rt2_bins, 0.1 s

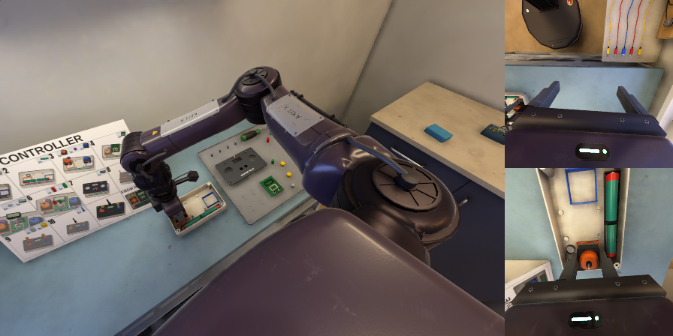R 484 -93 42, 1 0 -100, -98 18 -1, 39. L 337 279 232, 0 0 -100, 24 97 0, 110. Base. Head -46 52. Camera 108 -53 645, 43 -45 -78, -72 -70 0

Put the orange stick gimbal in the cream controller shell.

0 128 128 125 128 128 128 188 128 128 128 128 128 128 0 128 128 128 128 128
